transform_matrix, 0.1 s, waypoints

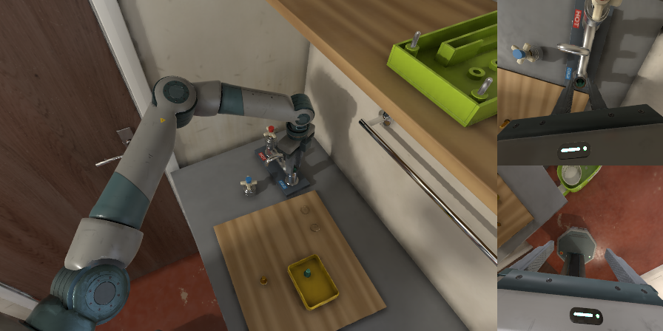R 362 3 328, 0 0 -100, 0 -100 0, 128. L 301 841 101, 0 0 -100, 36 93 0, 32. Camera 431 201 956, -26 55 -79, 93 36 -5
right matrix: 1.000 0.000 -0.003 0.362 0.000 -1.000 -0.002 0.003 -0.003 0.002 -1.000 0.328; gripper: 0.128
left matrix: -0.932 0.362 -0.001 0.301 0.362 0.932 0.000 0.841 0.001 -0.001 -1.000 0.101; gripper: 0.032

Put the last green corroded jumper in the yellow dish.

right matrix: 1.000 -0.001 -0.003 0.363 -0.001 -1.000 -0.002 0.003 -0.003 0.002 -1.000 0.328
left matrix: -0.934 0.356 0.002 0.301 0.356 0.934 -0.003 0.841 -0.003 -0.002 -1.000 0.100; gripper: 0.000
